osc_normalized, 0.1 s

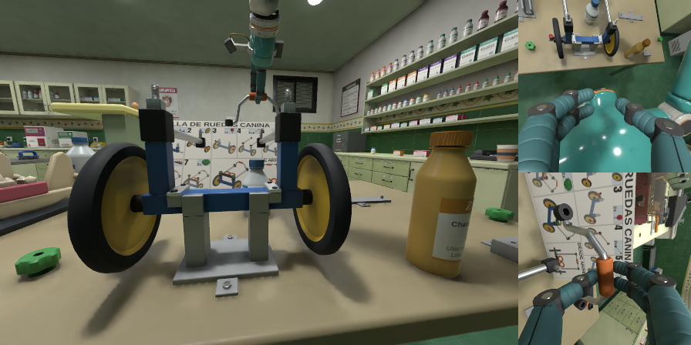R 710 -80 1220, 76 -1 -65, 65 -2 76, 15, tips 0 -15 145, 12 16 146, -12 17 146. L 182 81 1334, 33 -39 -86, -22 -92 33, 26, tips 0 22 145, 12 -21 146, -12 -21 146. Base. Head -8 9. Camera 199 -13 1076, 98 -14 -15, -14 -99 0

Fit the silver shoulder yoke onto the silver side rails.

[-0.028, 0.115, 0.007, 0.000, 0.000, 0.000, 0.99, 0.000, 0.000, 0.000, 0.000, 0.000, 0.000, 0.000, 0.000, 0.000, 0.000, 0.000, 0.000, 0.000, 0.000, 0.000, 0.58, 0.000, 0.000, 0.000, 0.000, 0.000, 0.000, 0.000, 0.000, 0.000, 0.000, 0.000, 0.000, 0.000, 0.000]
